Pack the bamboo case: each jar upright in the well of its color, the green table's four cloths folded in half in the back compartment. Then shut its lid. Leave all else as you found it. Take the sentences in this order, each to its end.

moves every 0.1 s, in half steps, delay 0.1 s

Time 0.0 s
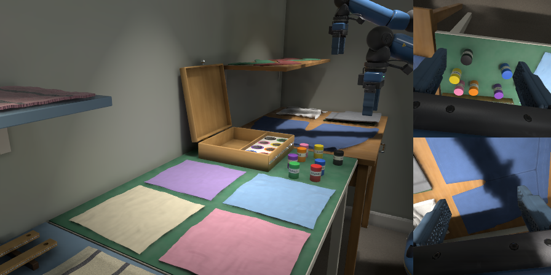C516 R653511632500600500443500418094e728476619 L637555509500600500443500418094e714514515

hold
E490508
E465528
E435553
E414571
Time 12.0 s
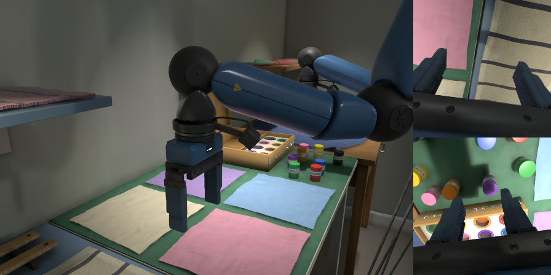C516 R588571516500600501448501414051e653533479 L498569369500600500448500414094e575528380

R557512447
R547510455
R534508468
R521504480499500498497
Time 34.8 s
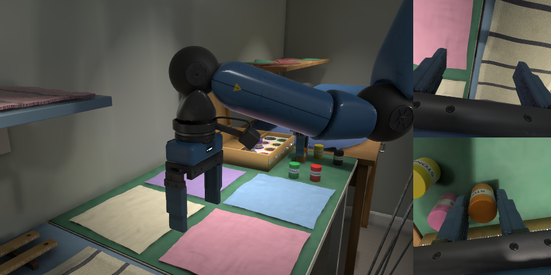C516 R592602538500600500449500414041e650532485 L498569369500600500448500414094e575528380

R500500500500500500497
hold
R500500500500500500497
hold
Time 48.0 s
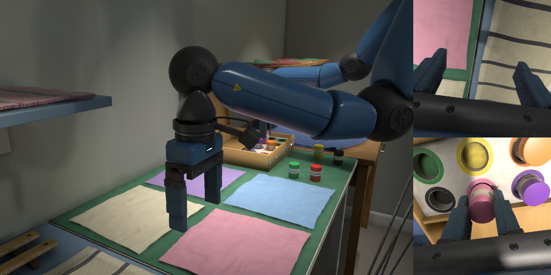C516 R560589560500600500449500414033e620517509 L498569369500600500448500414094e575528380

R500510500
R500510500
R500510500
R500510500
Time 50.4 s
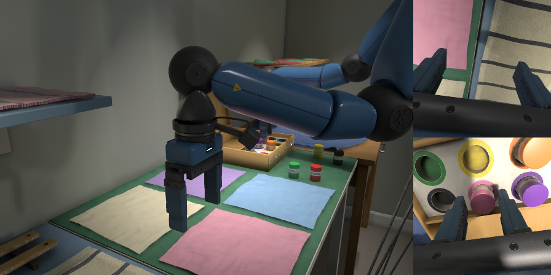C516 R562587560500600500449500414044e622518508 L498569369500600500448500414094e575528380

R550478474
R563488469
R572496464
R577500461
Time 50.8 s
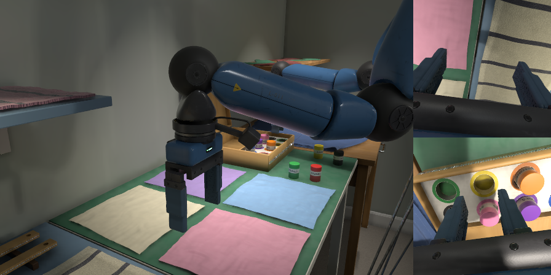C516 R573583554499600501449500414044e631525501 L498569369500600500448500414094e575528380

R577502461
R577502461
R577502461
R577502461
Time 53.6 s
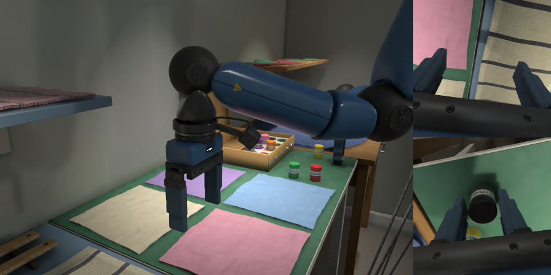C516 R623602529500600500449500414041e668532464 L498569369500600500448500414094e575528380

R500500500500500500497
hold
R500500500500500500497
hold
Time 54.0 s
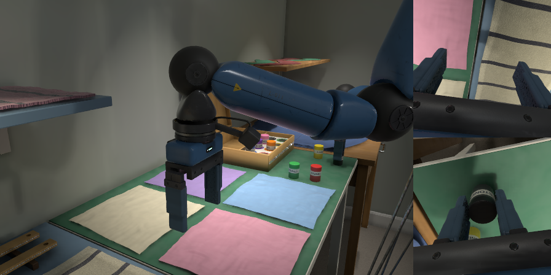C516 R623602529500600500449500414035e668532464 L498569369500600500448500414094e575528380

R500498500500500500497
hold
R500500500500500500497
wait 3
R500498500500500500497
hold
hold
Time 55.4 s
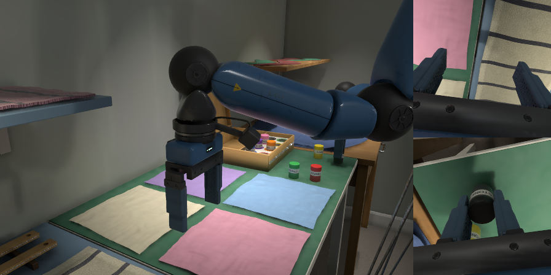C516 R623599528500600500449500414033e669532463 L498569369500600500448500414094e575528380

R495444503
R491438508
R479440520
R468448529
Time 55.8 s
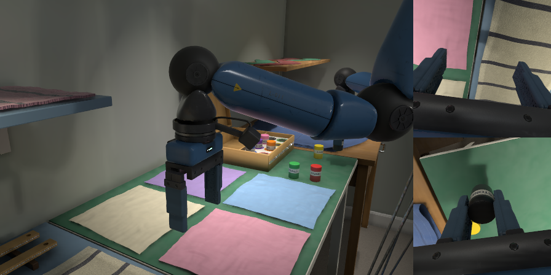C516 R621586530500600500449500414033e668532464 L498569369500600500448500414094e575528380

R457462538
R448474546
R441486552
R435494556
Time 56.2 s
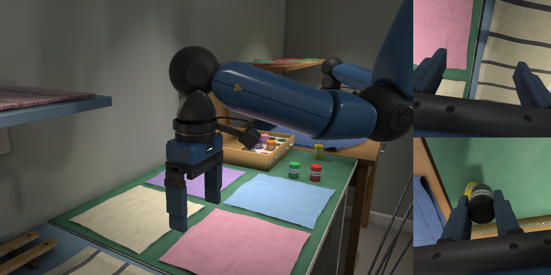C516 R611579539500600500449500414033e661533475 L498569369500600500448500414094e575528380

R434498557
R435500556
R436498557
R435498558
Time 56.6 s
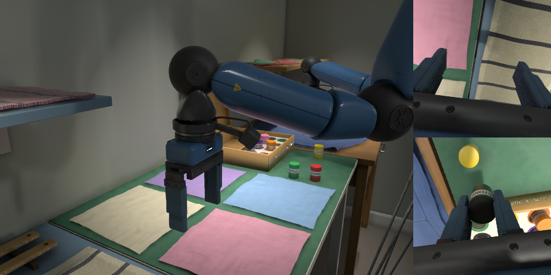C516 R597578551501600500449500414033e649531489 L498569369500600500448500414094e575528380

R434498557
R435498556
R435500556
R439502553
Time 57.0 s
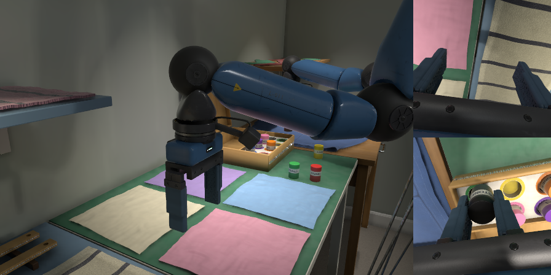C516 R582578564501600500449500414033e636526503 L498569369500600500448500414094e575528380

R446508547
R456516539
R470522528501500502500
R482526516
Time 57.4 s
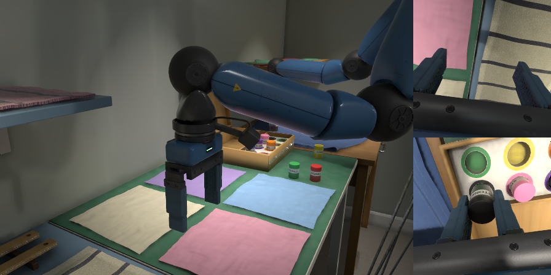C516 R571581574500600500449500414033e625517514 L498569369500600500448500414094e575528380

R492528507
R498524501
R500516500
R500510500
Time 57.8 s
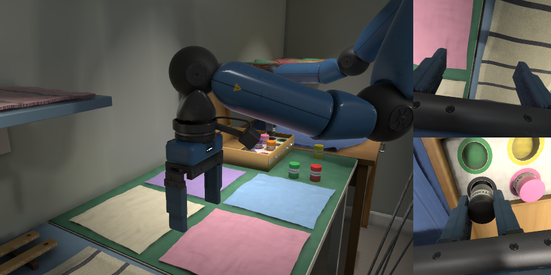C516 R569587575500600500449500414033e622514517 L498569369500600500448500414094e575528380

hold
hold
hold
R500500500
R500502500
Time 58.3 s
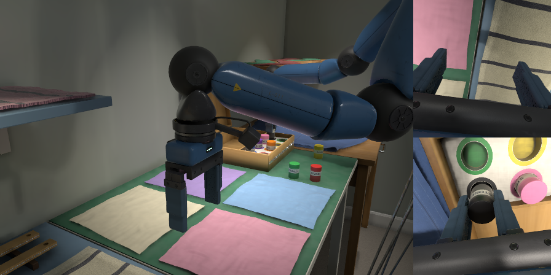C516 R569588575500600500449500414033e622513517 L498569369500600500448500414094e575528380

R500506500
R498508501
R498510501
R500510500
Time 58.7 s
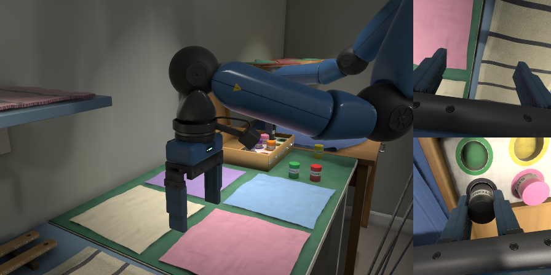C516 R569590576500600500449500414033e622513518 L498569369500600500448500414094e575528380

R501510502
R501510502
R500508500
R502510499
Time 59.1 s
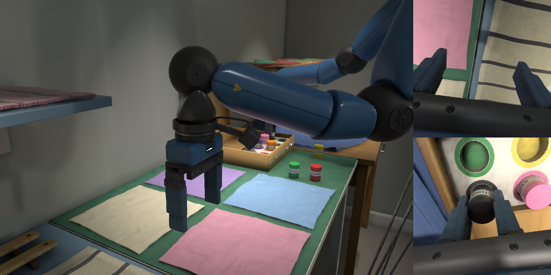C516 R569592576500600500449500414033e621512519 L498569369500600500448500414094e575528380

R500510500
R500508500
R500504500
R502502499
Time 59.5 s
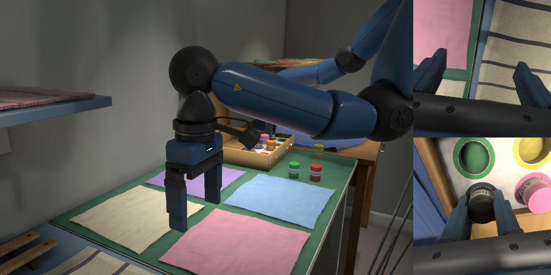C516 R569594576500600500449500414033e620511519 L498569369500600500448500414094e575528380

hold
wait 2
R500500500500500500511
hold
hold
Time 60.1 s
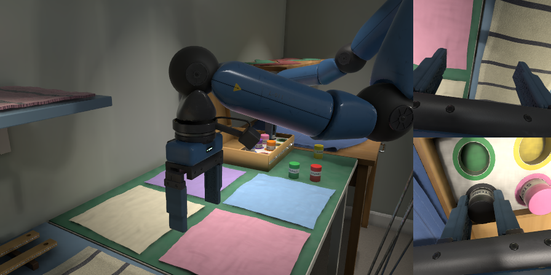C516 R569595576500600500449500414033e620511519 L498569369500600500448500414094e575528380

hold
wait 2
R500494500
R500490500
R502480499
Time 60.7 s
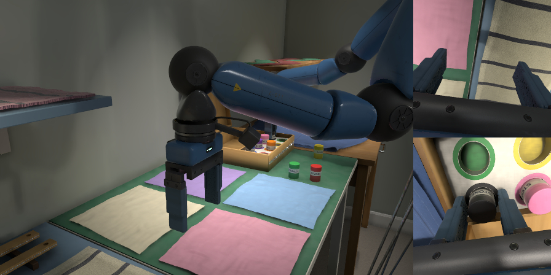C516 R569594576500600500449500414044e620512519 L498569369500600500448500414094e575528380

R502472496
R508466493
R518464487
R533468478
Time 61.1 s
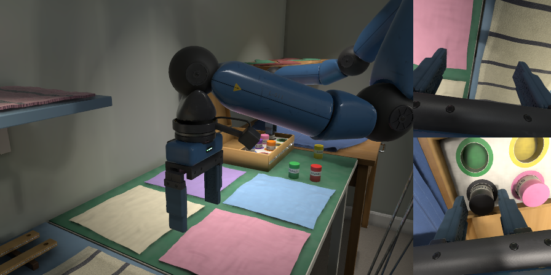C516 R570588575500600500449500414044e623514517 L498569369500600500448500414094e575528380

R547476469
R558488460
R565496453
R569500451
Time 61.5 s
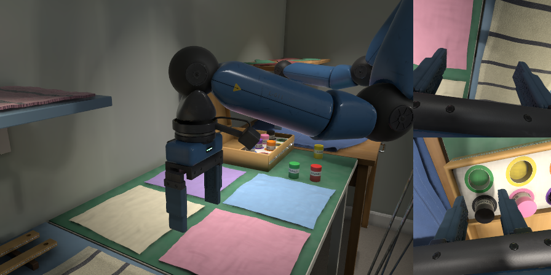C516 R579583568500600500449500414044e632522508 L498569369500600500448500414094e575528380

R570502450
R570504450
R569506451
R564510454
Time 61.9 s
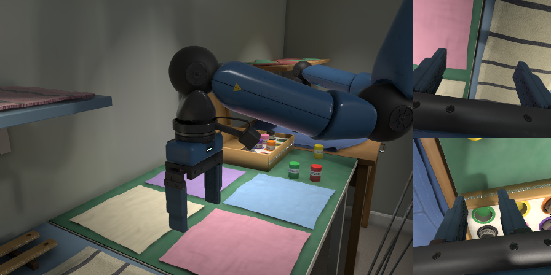C516 R595583557499600500449500414044e645530495 L498569369500600500448500414094e575528380

R560514459
R548522467
R536530474
R521536485
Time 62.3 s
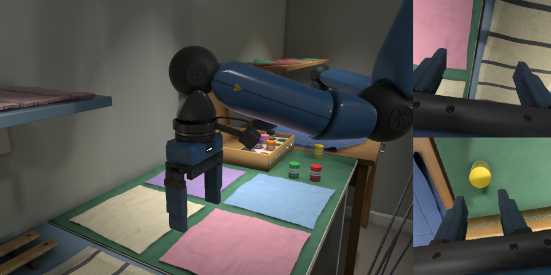C516 R607587548500600500449500414044e654532484 L498569369500600500448500414094e575528380

R512538493
R505538497
R502538499
R500532500
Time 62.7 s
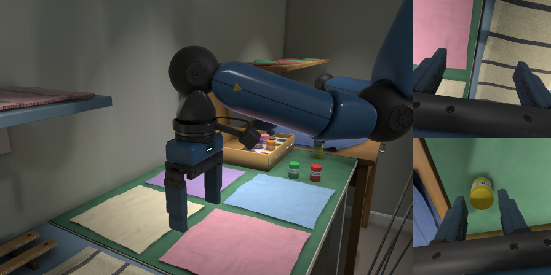C516 R611595546500600500449500414044e657533481 L498569369500600500448500414094e575528380

R500526500
R500518500
R500510500
R500504500
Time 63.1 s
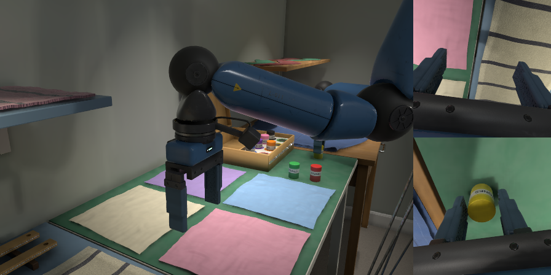C516 R611601546500600500449500414044e656533481 L498569369500600500448500414094e575528380

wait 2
R502500499500500500497
hold
R500498500
hold
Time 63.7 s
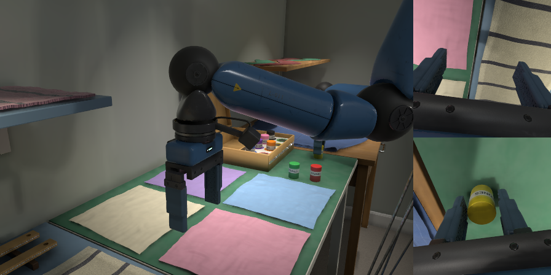C516 R611602546500600500449500414044e656533481 L498569369500600500448500414094e575528380

R500500500500500500497
R500500500
R500500500500500500497
hold
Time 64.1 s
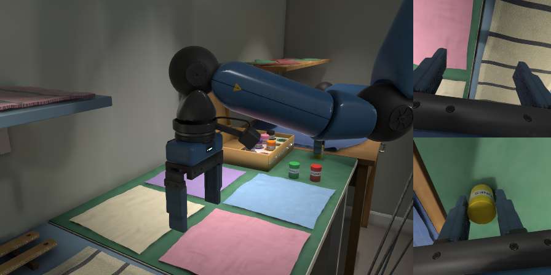C516 R611602546500600500449500414038e656533481 L498569369500600500448500414094e575528380

R500500500500500500497
hold
R500500500500500500497
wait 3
R500492500500500500497
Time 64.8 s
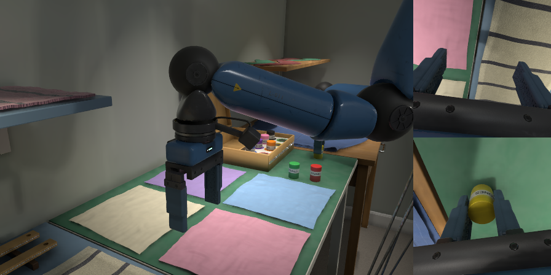C516 R611602546500600500449500414033e656533481 L498569369500600500448500414094e575528380

R500482500
R500470500
R500456500
R496444500
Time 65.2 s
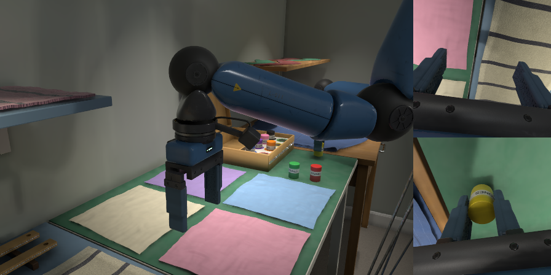C516 R611598546500600500449500414033e656533481 L498569369500600500448500414094e575528380

R488438503
R475440506
R462448507
R446460512
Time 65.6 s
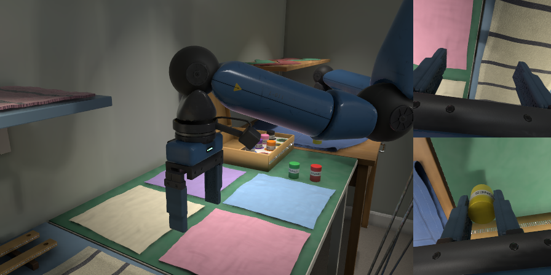C516 R608585547500600500449500414033e655533482 L498569369500600500448500414094e575528380

R436472513
R427484514
R420494515
R419500516
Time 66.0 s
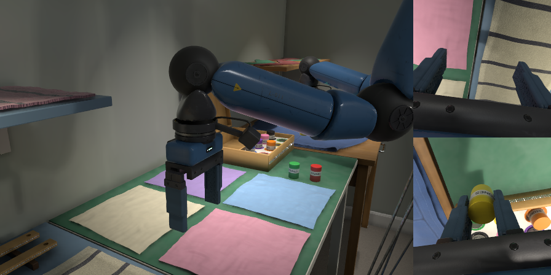C516 R594579549500600500449500414033e647531490 L498569369500600500448500414094e575528380

R423504516500502500500
R436510513
R448516511
R464522506
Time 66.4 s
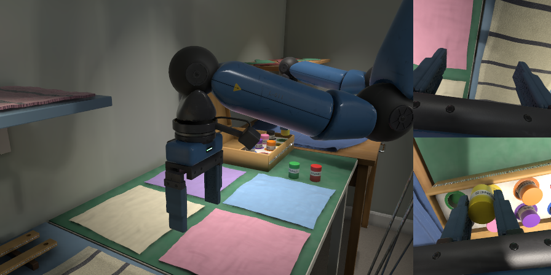C516 R577580553501600500448500415033e635527498 L498569369500600500448500414094e575528380

R479528504
R491528501
R498522501
R500514500
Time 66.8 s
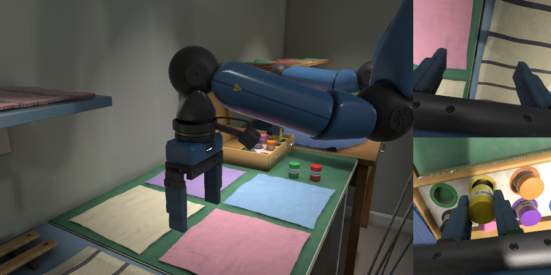C516 R572586554501600500448500415033e631525501 L498569369500600500448500414094e575528380

R500508500
R500504500
hold
hold
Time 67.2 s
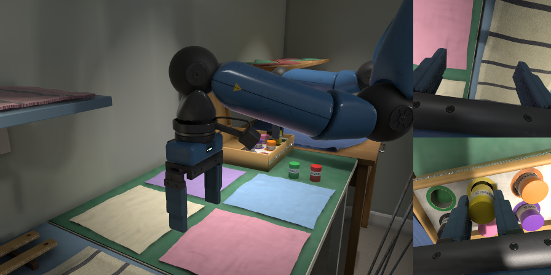C516 R571588554500600500448500415033e631525501 L498569369500600500448500414094e575528380

R500500500
R500502500
R500506500
R500508500
R502510499
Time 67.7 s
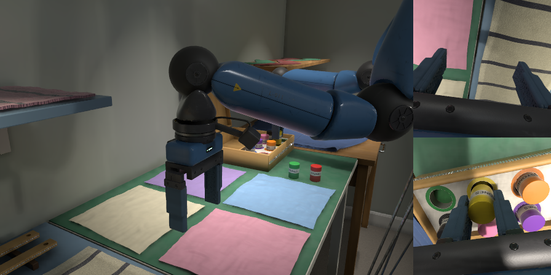C516 R571589554500600500448500415033e631525501 L498569369500600500448500414094e575528380

R502510499
R500510500
R500510500
R500510500
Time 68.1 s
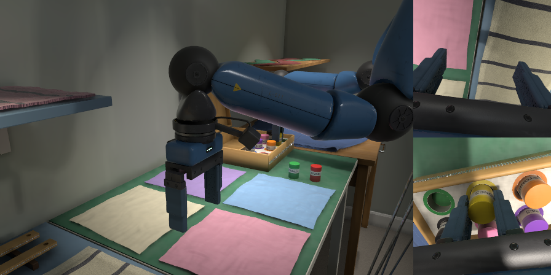C516 R571591554500600500448500415033e631524501 L498569369500600500448500414094e575528380

R500510500
R500510500
R502508499
R502504499
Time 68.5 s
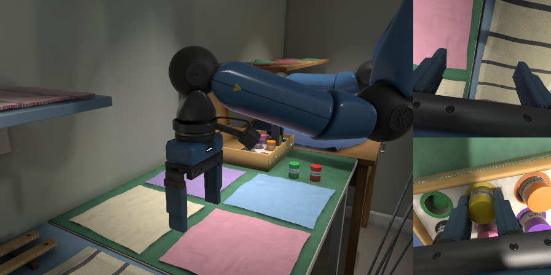C516 R571594554500600500448500415033e631524501 L498569369500600500448500414094e575528380

R500502500
hold
hold
hold
R500500500500500500511
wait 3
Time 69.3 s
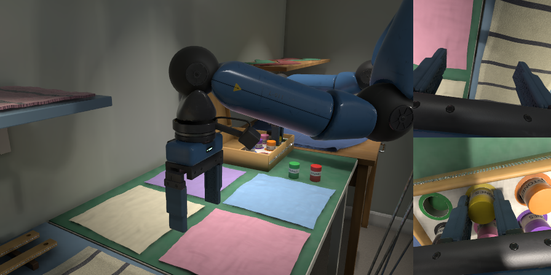C516 R571595554500600500448500415033e631524501 L498569369500600500448500414094e575528380

hold
hold
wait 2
R500494500
R500488500
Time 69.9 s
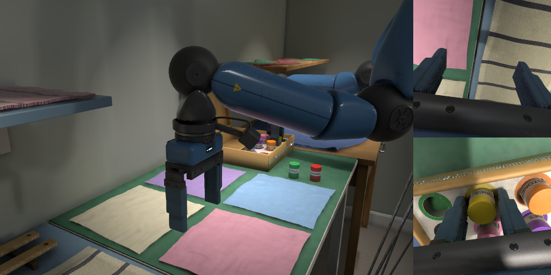C516 R571595554500600500448500415044e631524501 L498569369500600500448500414094e575528380

R502478499
R502470496
R502464487
R501462474
